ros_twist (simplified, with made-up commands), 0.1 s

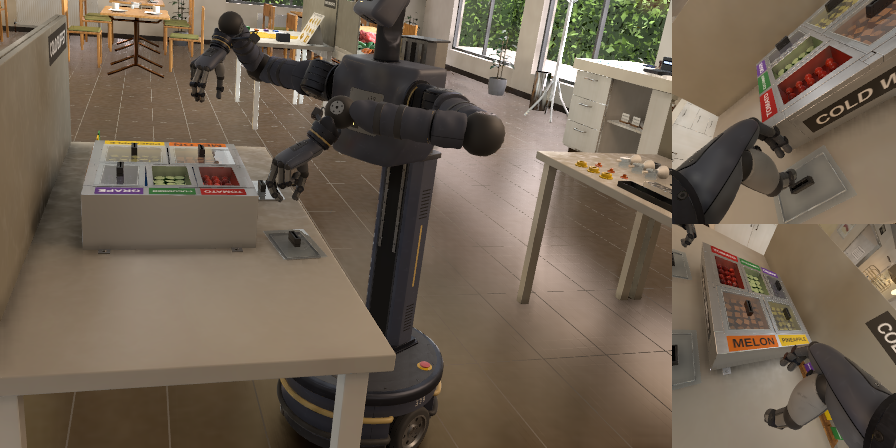R 370 -370 219, 0 0 -100, 97 26 0, 68, tips 15 5 125, 24 88 125, 6 88 125, -10 40 66, -21 39 60. L 519 156 99, 1 0 -100, -91 41 -1, 23, tips 15 -28 124, 24 -66 125, 7 -66 125, -10 -40 66, -22 -40 59. Base. Camera 1509 1255 576, -68 -65 -34, -71 70 9

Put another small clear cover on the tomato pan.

right_twist: {linear: {x: 0.000, y: 0.000, z: 0.000}, angular: {x: 0.00, y: 0.00, z: 0.00}}
right_gripper: {position: 0.067}
right_thumb: {thumb_x: 0.000, thumb_y: 0.000, thumb_z: 0.000}
right_index: {index_x: 0.000, index_y: 0.000, index_z: 0.000}
right_middle: {middle_x: 0.000, middle_y: 0.000, middle_z: 0.000}
right_ring: {ring_x: 0.000, ring_y: 0.000, ring_z: 0.000}
right_little: {little_x: 0.000, little_y: 0.000, little_z: 0.000}
left_twist: {linear: {x: 0.000, y: 0.090, z: -0.149}, angular: {x: 0.00, y: 0.00, z: 0.00}}
left_gripper: {position: 0.023}
left_thumb: {thumb_x: 0.000, thumb_y: 0.000, thumb_z: 0.000}
left_index: {index_x: 0.000, index_y: 0.000, index_z: 0.000}
left_middle: {middle_x: 0.000, middle_y: 0.000, middle_z: 0.000}
left_ring: {ring_x: 0.000, ring_y: 0.000, ring_z: 0.000}
left_little: {little_x: 0.000, little_y: 0.000, little_z: 0.000}
cmd_vel: {linear: {x: 0.000, y: 0.000}, angular: {z: 0.00}}
